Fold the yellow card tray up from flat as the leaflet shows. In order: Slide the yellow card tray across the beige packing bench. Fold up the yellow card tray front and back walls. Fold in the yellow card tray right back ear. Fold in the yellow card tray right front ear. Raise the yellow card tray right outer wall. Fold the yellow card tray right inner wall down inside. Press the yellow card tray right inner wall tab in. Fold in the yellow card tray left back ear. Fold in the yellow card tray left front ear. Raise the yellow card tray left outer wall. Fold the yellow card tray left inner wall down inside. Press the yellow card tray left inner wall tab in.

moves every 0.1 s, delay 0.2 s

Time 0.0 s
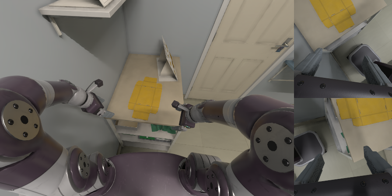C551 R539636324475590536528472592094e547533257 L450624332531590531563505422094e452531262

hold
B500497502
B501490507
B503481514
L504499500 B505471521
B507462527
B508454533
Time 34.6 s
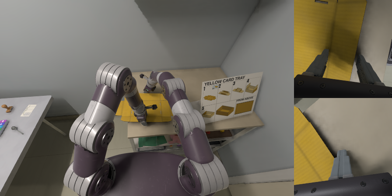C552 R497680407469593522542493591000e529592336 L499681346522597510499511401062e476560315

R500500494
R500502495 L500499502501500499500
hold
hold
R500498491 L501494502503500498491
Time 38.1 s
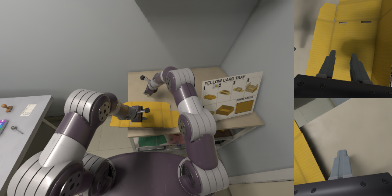C552 R497670398462588529534485593000e531575329 L499670348547579539499545411036e462564292

hold
R500502492498501499500 L497502499499500499493
R500506484496503498500 L493505499497501498479
R501511477494506497500 L490508498496501498500
R501516473492507497500 L487510498495501498485
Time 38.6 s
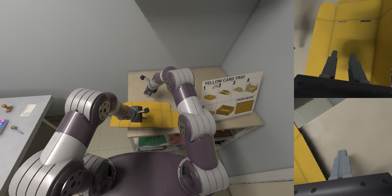C552 R497671395464589527536487592000e530574328 L497671348549579537499543410015e461564295

R501517477494504498500 L486511498494501498500
R501513484 L487511498494501498500
R500507491499501499500 L492510498496501499500
L498509499
L500509499
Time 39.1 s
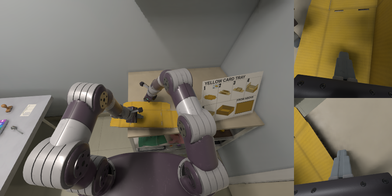C552 R497679385469593522543493590000e528574327 L491678347552581528498534406000e458567303

R501499499 L501508499
L500506499
hold
hold
hold
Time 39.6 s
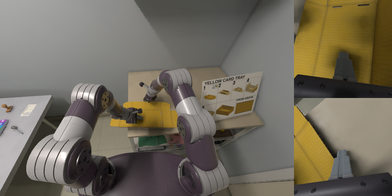C551 R497679386469593522542493590000e528574328 L491680348552580529498535406000e457569305

hold
R500499500
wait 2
R500498494 L500506499
R499496488500499499500 L500508499
R499492483500498498500
R499488481500496498500
R498488478501492499500
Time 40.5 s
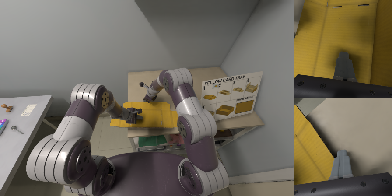C551 R497676384470593523542491590000e528571326 L491680348553580529498535406000e457570305

R498489477502488499500
R498491475503485499500
R498493474504483501500e503487488
R498497473504483503500e505490490
R499500476504484504500
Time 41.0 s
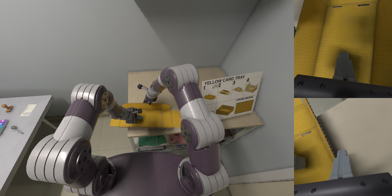C551 R497669373468592522522485596000e529562319 L491680348553580529498535406000e457570305

R500503478502488504500
R500504481500492504500
R500504485
hold
R501499506498503500500
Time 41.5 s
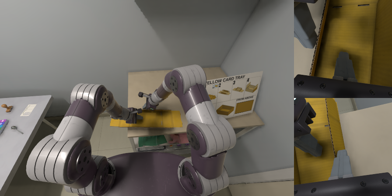C551 R496670362457588519502480598000e531561315 L491680348553580529498535406000e457570305

R501495519497508500500
R501496522497510500500
R501499519498511500500
R501500517499511500500
R501500517499511500500 L501506499
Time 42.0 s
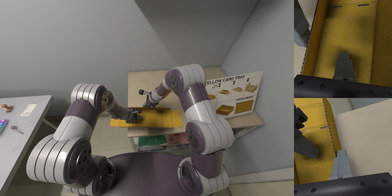C551 R496669369459589521513483598000e531562318 L491680348553580529498535406000e457570305

R501501519500513501500 L500498499
R502502521501515502500 L500487497499500501514
R501500513501510501500 L499471493501500501512
R501498503 L498461487502499501527
Re500500499 L495463477502499502500e498465472
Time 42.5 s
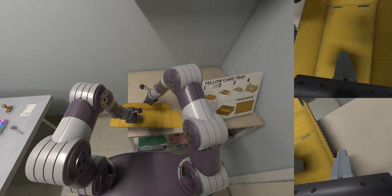C552 R497670378463588529536485592000e530564319 L491676347552581528498534406014e457564300

Re500501499 L493472469503500502505e498469474
Re500501499 L493487462503500502500e497480475
L493501459503500502500e498493478
L495508466502500501500e499501487
L497509475501500501500e500504496
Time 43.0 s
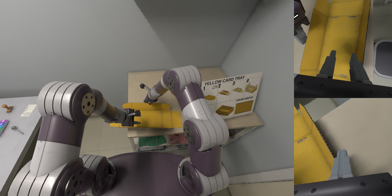C552 R497670378463588530537484592000e530565319 L487663332548581534499539408034e456552285

L498506486e500503500
R500500500 L500502495500500500505e500500501
Le500501501
L500499499500500500496
hold
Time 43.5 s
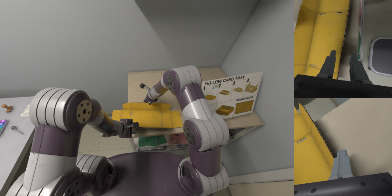C552 R497670379463588530537484592000e530565319 L486666324548580536499541409039e456552284

hold
hold
R501499500500497500500 L506509503e505507512
R501499500500493500500 L511517507e509514524
R503500501501489500500 L512520508e511517527
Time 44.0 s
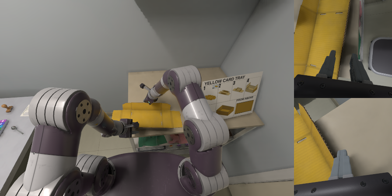C551 R497670379463588530535484592000e531565320 L487667325548580536499541409036e457553286

R506498501502486500500 L511520508500500500500e511517526
R509497500502484500500e509502507 L509516506
R511496499501485500500e510500507 L507510504500500500464
R515492498501488498500e510497502 L504504501
R519486499502491497500e511491498 L501501499e501501499
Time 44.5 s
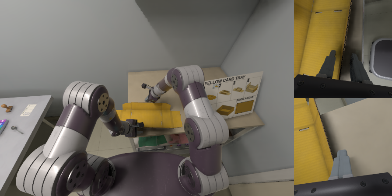C552 R502669379457588520508482598000e535566322 L492677328547581535498540409010e462561297

R517482498501496497500e506493498 Le499501498
R514483498501499497500e506488493 L500500500
R508489499 L500500506
L500500514500499500500
L501500522
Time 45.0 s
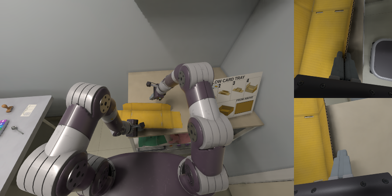C551 R509662379459589520502479598000e539561320 L492677331548581535498541409006e462562298

L502500528500498500500
L501500525
L500500518
L500500509501499500500
hold
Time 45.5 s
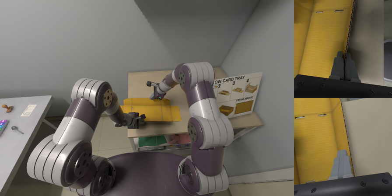C552 R509663379460589520502479598000e539561320 L493677343547581536500540409006e462564303

hold
hold
hold
B499503495
B498511482
B496522465
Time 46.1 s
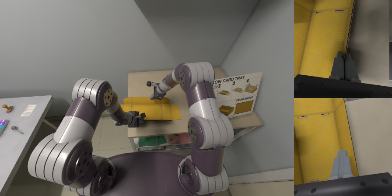C552 R509663379459589520502479598000e538561319 L493677343547580537501541409006e461564303

B494531451
B494536443
B494537441
B494533447
B495525460
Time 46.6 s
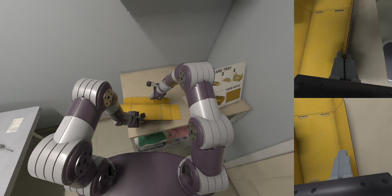C551 R509662379460589520502479598000e539561320 L493677343547580537501541409006e462564304

B497515477
hold
hold
hold
hold
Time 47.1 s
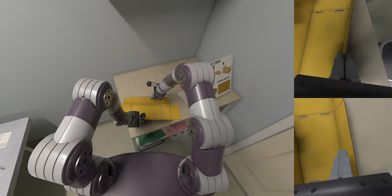C552 R509663379459589520502479598000e539561319 L493677343547580537501541409006e462564303

hold
hold
hold
hold
R506499507 L500499499
R513499515
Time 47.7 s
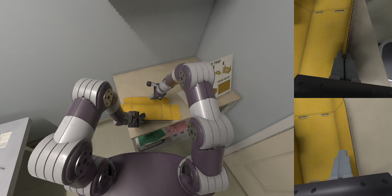C552 R509663379460589520502479598000e539561319 L493677343547580537501541409006e462564303

R523501522500499500500
R531502527
R535508524500499500500
R537515519
R539519511502501498500
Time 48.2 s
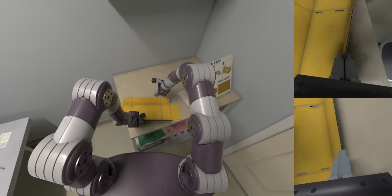C552 R522664391459589518500480598000e546569326 L493677343547580537501541409006e462564303

R540519504503501495500
R533515500503501495500
R523511496503501496500
R510507483
R499502470
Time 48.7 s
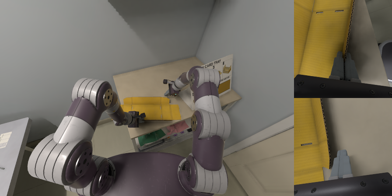C552 R541674393465591522500476597000e555575329 L493677342547580537501541409006e462564303

R489500465
R482500464
R479500467
R477500470
R471500478
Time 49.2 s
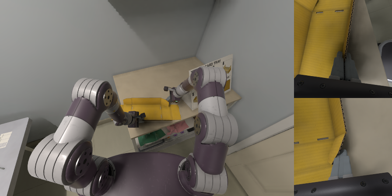C552 R535674377465591523500475597000e552566322 L493677343547581536501541409006e462564303

R470498484499500500500
R487488475
R507479463
R520478457
R524482456
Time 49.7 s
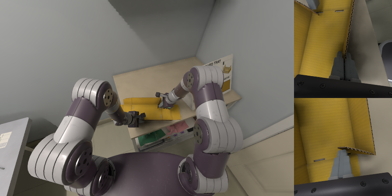C552 R526671364466591523500476597000e547558312 L493677342547580536501541409006e462564303

R525486456
R525492456
R521508458
R514522466
R507525490
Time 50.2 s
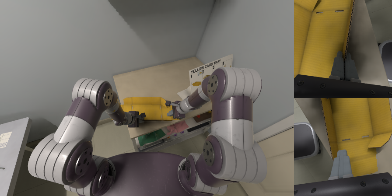C552 R540666339465591523500475597000e554551296 L493677343547580537501541409006e462564304

R501521514
R493512527
R485503531 L500500500
R479499529
R474498526
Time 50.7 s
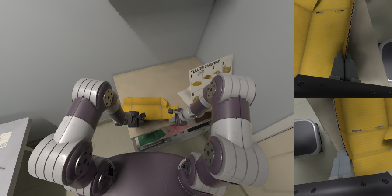C552 R538675345466591522500477597000e554559304 L493677343546581537502541409006e462564303

R469498518
R471498512
R496495515502500503500
R525493521502499505500
R540494520502498507500
